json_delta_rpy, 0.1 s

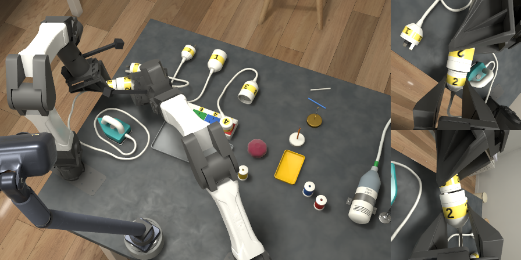R 343 286 90, 37 70 -61, 53 38 76, 45. L 304 330 96, 1 -35 -94, -74 -63 22, 36. Camera -251 -406 1346, 39 31 -87, 54 -84 -5

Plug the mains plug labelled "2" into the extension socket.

{"right": {"position": {"x": 0.5, "y": -0.2, "z": 0.0}, "rotation": {"roll": -0.2, "pitch": -0.1, "yaw": 0.0}, "grip": 0.47}, "left": {"position": {"x": 1.3, "y": -0.9, "z": 0.1}, "rotation": {"roll": 0.3, "pitch": 0.4, "yaw": -0.1}, "grip": 0.35}}
